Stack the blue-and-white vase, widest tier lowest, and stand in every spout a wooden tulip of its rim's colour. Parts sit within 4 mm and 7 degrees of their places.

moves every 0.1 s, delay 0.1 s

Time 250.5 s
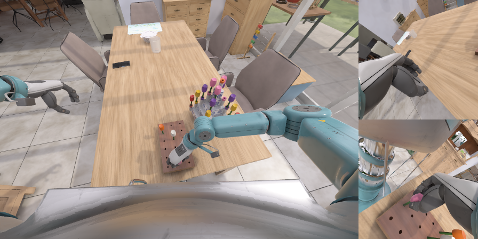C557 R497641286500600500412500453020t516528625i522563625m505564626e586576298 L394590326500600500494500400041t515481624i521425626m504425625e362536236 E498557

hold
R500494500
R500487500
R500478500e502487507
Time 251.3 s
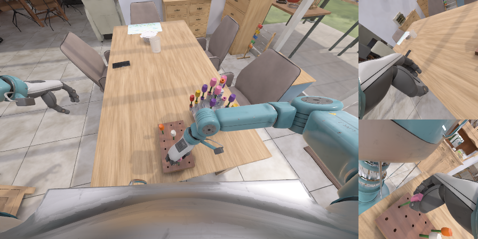C557 R497627287500600500410500456020t516529625i522563625m504564625e588569301 L394590326500600500494500400041t515481624i521425626m504425625e362536236 E498557

R506466517500518500500
R507470519500518500500
R508474519500518500500
R508476518500518500500
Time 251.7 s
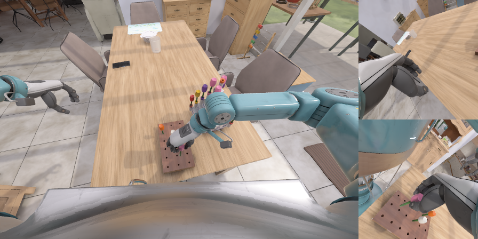C557 R500612294500600500402500481020t516529625i522563625m504564625e594562301 L394590326500600500494500400041t515481624i521425626m504425625e362536236 E498557

R509478517500518499500
R509479517500518500500
R509480517500518500500
R510481516500518500500
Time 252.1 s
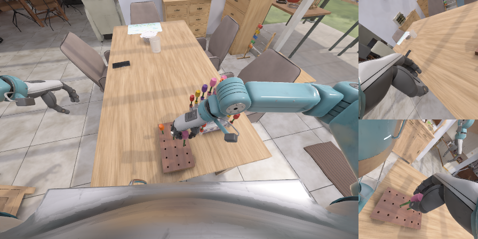C557 R503602302500600500400500508020t516529625i522563625m504564625e599557299 L394590326500600500494500400041t515481624i521425626m504425625e362536236 E498557

R510481515500518500500
R510482515500518500500e507487498
R510483515500519500500
R511483515500519500500
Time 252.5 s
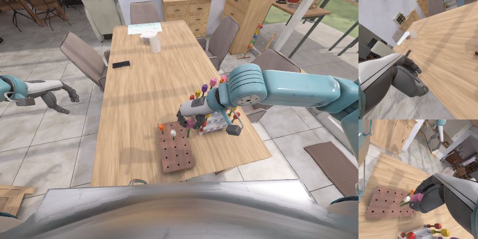C557 R508594309500600500406500535020t516529625i522563625m504564625e603553298 L394590326500600500494500400041t515481624i521425626m504425625e362536236 E498557

R512483514500518500500
R512484514500518499500
R512484514500518499500
R513484513500518500500
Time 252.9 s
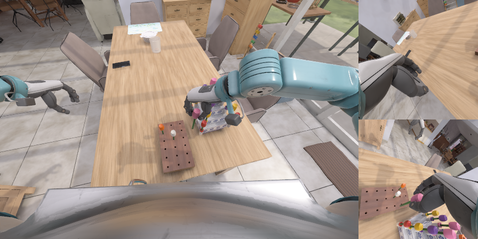C557 R513587315500600499419500559020t516529625i522563625m504564625e605549297 L394590326500600500494500400041t515481624i521425626m504425625e362536236 E498557

R514485513500518500500
R514486513500518500500
R514485514500518500500
R515485513500518499500
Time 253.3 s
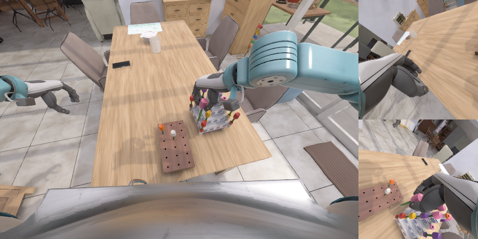C557 R518580321500600499439500579020t516529625i522563625m504564625e606545297 L394590326500600500494500400041t515481624i521425626m504425625e362536236 E498557

R516486513500518499500
R517487513500518500500
R517487514500518500500
R518487514500519499500
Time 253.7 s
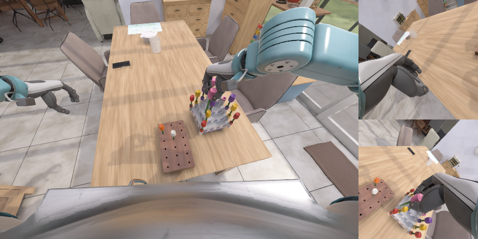C557 R525574327500600499462501593020t516529625i522563625m504564625e607541297 L394590326500600500494500400041t515481624i521425626m504425625e362536236 E498557

R519488514500519499500e500489500
R520489515501518500500e502491498
R522490516501518500500e504493497
R523493517500518499500
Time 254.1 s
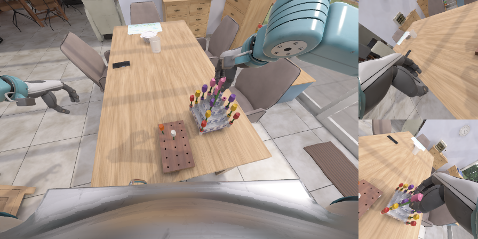C557 R534569333500600499489501599020t516529625i522563625m504564625e607538296 L394590326500600500494500400041t515481624i521425626m504425625e362536236 E498557

R523495519500518499500
R523498522500518500500
R523503524500518500500
R521509525500517499500
